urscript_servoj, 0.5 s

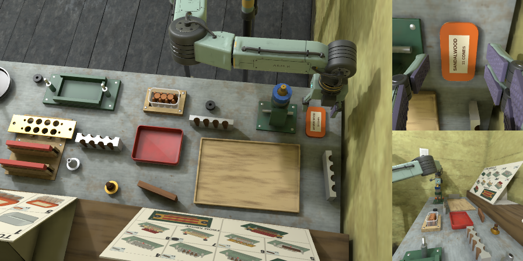R joints -3 109 -88 89 110 -92 88, 577 415 74, 0 0 -100, -9 100 0, 65. Torso joints 534. Camera 1135 264 1130, -37 -15 -92, -21 97 -8
servoj([-0.0570, 1.9101, -1.5358, 1.5527, 1.9113, -1.6098, 1.5336])
rq_move(117)
set_torso([0.534])

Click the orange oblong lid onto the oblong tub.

servoj([-0.0628, 1.8400, -1.5846, 1.5480, 1.8417, -1.5634, 1.5278])
